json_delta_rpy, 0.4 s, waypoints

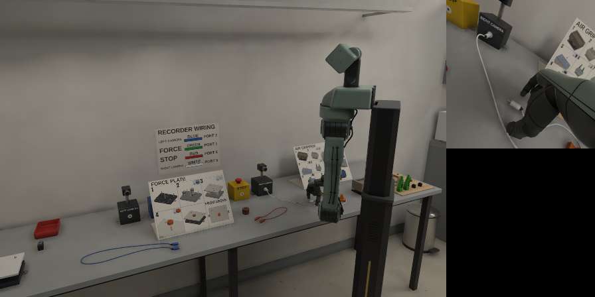R 240 -379 840, 9 4 -99, 69 -72 4, 49, tips 20 8 148, 20 100 149, 8 53 89, -13 48 80. Base. Camera -137 1479 1707, 45 -85 -28, -88 -46 -3

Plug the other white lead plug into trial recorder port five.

{"arm": {"position": {"x": 0.1, "y": 0.8, "z": -5.8}, "rotation": {"roll": 1.6, "pitch": 0.9, "yaw": 0.0}, "grip": 0.31, "thumb": {"thumb_x": 0.5, "thumb_y": 10.8, "thumb_z": -13.1}, "index": {"index_x": 1.1, "index_y": -7.7, "index_z": -14.5}, "middle": {"middle_x": 0.0, "middle_y": 0.2, "middle_z": -0.1}, "ring": {"ring_x": 0.0, "ring_y": 0.0, "ring_z": 0.1}}, "base": {"forward": 0.3, "left": 0.0, "turn_left": 0.1}}
